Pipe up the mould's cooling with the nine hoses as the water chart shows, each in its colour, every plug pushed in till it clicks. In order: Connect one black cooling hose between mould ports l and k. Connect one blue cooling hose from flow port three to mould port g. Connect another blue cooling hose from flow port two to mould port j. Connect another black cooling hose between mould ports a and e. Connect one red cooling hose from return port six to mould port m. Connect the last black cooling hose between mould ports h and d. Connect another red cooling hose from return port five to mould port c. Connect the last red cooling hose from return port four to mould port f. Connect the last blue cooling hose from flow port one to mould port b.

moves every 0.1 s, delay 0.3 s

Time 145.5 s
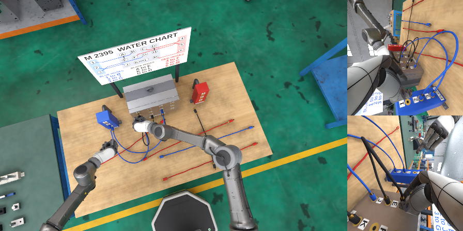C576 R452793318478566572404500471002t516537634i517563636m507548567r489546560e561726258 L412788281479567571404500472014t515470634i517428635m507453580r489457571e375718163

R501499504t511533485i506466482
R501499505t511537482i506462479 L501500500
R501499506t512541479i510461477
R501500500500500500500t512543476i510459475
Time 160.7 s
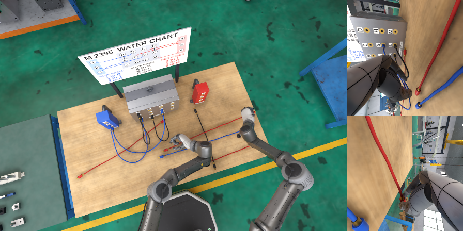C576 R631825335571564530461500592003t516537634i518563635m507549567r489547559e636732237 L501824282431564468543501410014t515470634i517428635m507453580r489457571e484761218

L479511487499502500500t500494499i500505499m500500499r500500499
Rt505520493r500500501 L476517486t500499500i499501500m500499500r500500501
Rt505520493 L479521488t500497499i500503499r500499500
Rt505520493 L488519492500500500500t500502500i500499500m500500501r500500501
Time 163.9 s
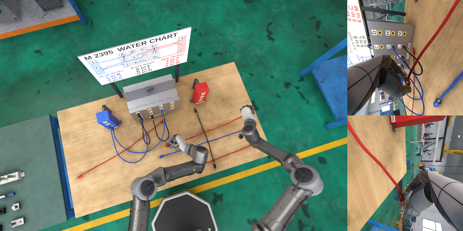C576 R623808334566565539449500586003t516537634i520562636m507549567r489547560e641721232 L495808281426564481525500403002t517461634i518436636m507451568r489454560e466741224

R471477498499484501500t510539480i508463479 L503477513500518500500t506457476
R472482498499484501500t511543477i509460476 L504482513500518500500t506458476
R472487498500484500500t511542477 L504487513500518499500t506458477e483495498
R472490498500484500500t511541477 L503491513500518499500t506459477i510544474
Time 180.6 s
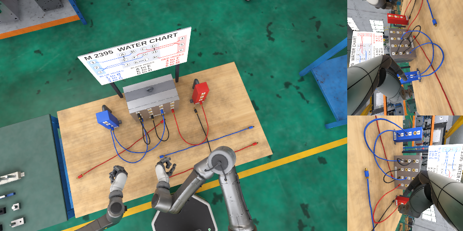C576 R499786254559564548437501578013t515530634i517572635m507547580r489543571e552716255 L421787243437564544443501418014t515471634i516428635m506454580r489456571e372720154

hold
B501499500
B502491500
B504479500
B507467500
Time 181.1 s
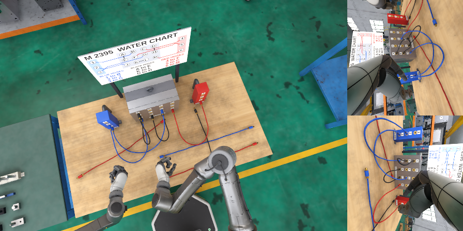C576 R499786254560565548437501578013t515530634i517572635m507547580r489543571e553716255 L422787243437564544443501418014t515471634i516428635m506454580r489456571e372720154

B509457499
B510448499
B512443500
B513440500
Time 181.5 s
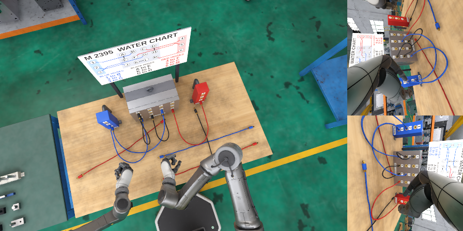C576 R508786260560564548437501578013t515530634i517572635m507547580r489543571e561716259 L431787249437564544443501418014t515471634i516428635m506454580r489456571e380720159

B512440499
B512443499
B511448499
B509456499
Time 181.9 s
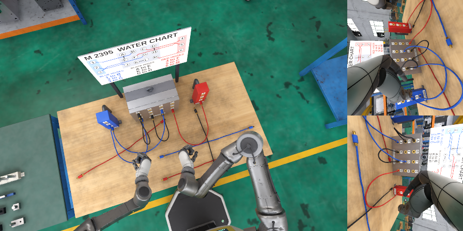C576 R532786272560565548437501578013t515530634i517572635m507547580r489543571e583716271 L454787262437564544443501418014t515471634i516428635m506454580r489456571e402720171

L499500498 B507467499
B504479500
hold
hold
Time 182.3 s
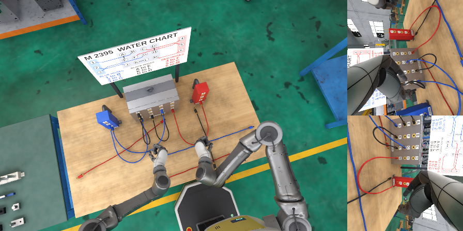C576 R552786283559565548437500578013t515530634i517572635m507547580r489543571e603716282 L474786273437564544443500418014t515471634i516428635m506454580r489456571e422720182

hold
hold
hold
hold
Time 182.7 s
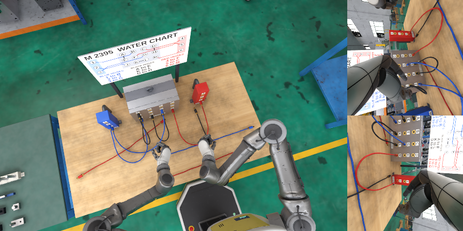C576 R554786284560565548437500578013t515530634i517572635m507547580r489543571e608716285 L477787274437564544443501418014t515471634i516428635m506454580r489456571e427720185

hold
hold
hold
hold
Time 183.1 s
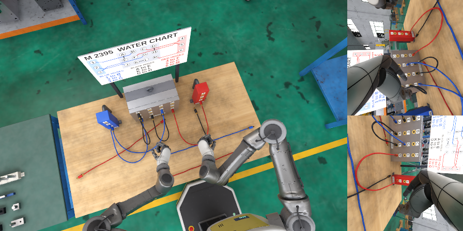C576 R555786285560565548437501578013t515530634i517572635m507547580r489543571e608716285 L477787274437564544443501418014t515471634i516428635m506454580r489456571e427720185

R502502497500505500500e491496497 L501498499
R503504495500510500500e482490493 L499498499
R503505492500514500500e478486491 L496498498500501500500
R503506491500516500500e474484488 L496498497
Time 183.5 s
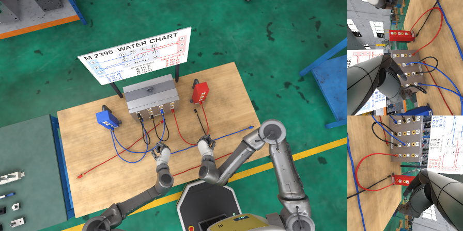C576 R554786284560565547438501579013t515530634i517572635m507547580r489543571e608716285 L477787274437564544443501418014t515471634i516428635m506454580r489456571e427720185

R503507490500518500500e472483486 L496497497500501500500
R503507491500519500500e472483484 L496497497500501500500
R504507491500518500500e473484483 L497497498500502500500
R504507491500518501500e475485483 L497497498
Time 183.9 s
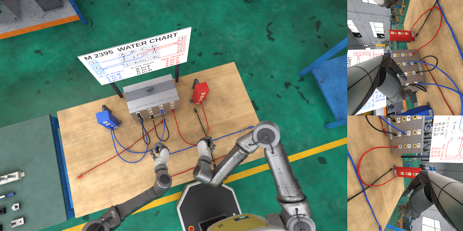C576 R556789281569564533457500590013t515530634i517572635m507547580r489543571e598710281 L475786273438564545442501418014t515471634i516428635m506454580r489456571e426719182

R504507491500518501500e475487482 L496498498
R504507491500518500500e476487481 L496498498500501500500
R504507492500518500500e477489481 L496497498
R504507491500518500500e483496487 L496497497500501500500
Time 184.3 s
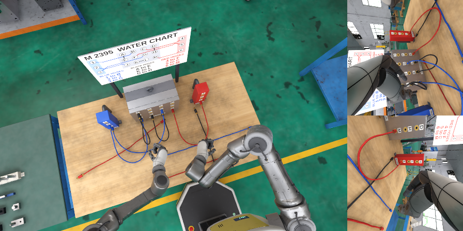C576 R557793276576564512484500599013t515530634i517572635m507547580r489543571e587703274 L473785273439565546441501420014t515471634i516428635m506454580r489456571e426718179

R505507491500518501500e491505496 L496497497
R506507492500518501500e496511502 L497497498500501501500
R506508492500518500500 L497497499501502501500
R505508492500518500500 L496498498
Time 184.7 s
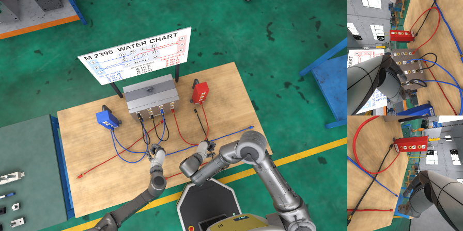C576 R559797271576564491512500599013t515530634i517572635m507547580r489543571e577698266 L470785272440565547439501420014t515471634i516428635m506454580r489456571e425717175

R505507491500518500500 L495498497500501500500
R506507490500518500500 L496497497
R506508490499518500500 L497497497500501500500
R507509491499518500500 L497498498
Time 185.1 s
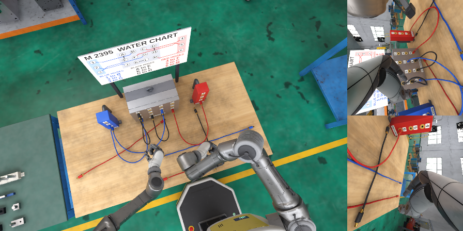C576 R560801267570565470539500592013t515530634i517572635m507547580r489543571e577703267 L468784271440564548438501422014t515471634i516428635m506454580r489456571e425717172

R507509490500518500500 L496498498500501500500
R507509489500518500500 L496498498500502500500
R507510488500518500500 L496499497500502500500
R508510488500518500500 L495499497500502500500
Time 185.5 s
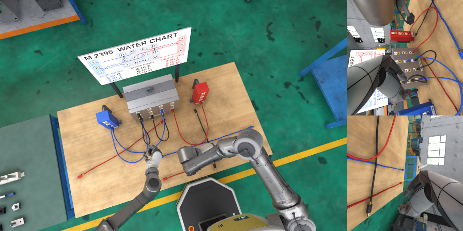C576 R562805262559564452563500578013t515530634i517572635m507547580r489543571e578707270 L466784271441564549437501422014t515471634i516428635m506454580r489456571e424716168

R509511487500518500500 L496500497
R508513487500518500500 L497502498500502500500
R507515489500518500500 L499503499
R507517491500518500500 L500504499500502500500
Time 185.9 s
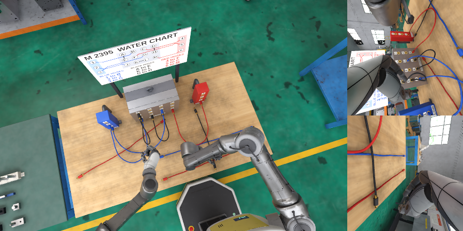C576 R565810256544564437582500557013t515530634i517572635m507547580r489543571e581711273 L463784270442564551434501424014t515471634i516428635m506454580r489456571e424715164

R506520494499517500500 L501504499
R504521497499515500500 L501503499500501500500
R503516500500511500500 L501502499500501500500
R502510500501506501500 L501501499
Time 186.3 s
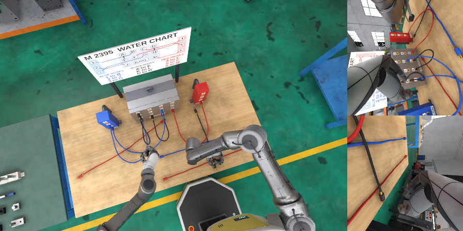C576 R566817252525564428594500533013t515530634i517572635m507547580r489543571e586716277 L462785270444564552433501426014t515471634i516428635m506454580r489456571e424716163

R501505499501503501500
R502501499500501500500
hold
hold
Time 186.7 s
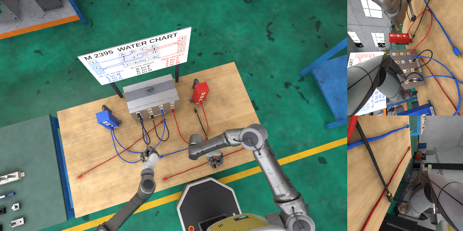C576 R567824251515564425598500519013t515530634i517572635m507547580r489543571e590722279 L462787269444564553432501427014t515471634i516428635m506454580r489456571e424717163

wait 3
L502498500
hold
L502499499
hold
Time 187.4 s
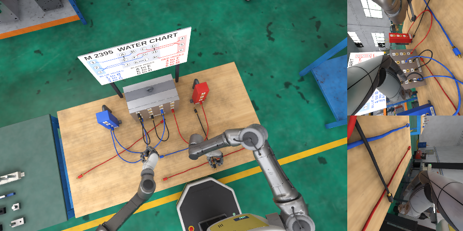C576 R567824251514564425598500519013t515530634i517572635m507547580r489543571e590723280 L462787269444564553432501427014t515471634i516428635m506454580r489456571e424717163

hold
R501508500500502500500
R501516501500504501500
R502521501500504501500
R502521501500503500500t501502500
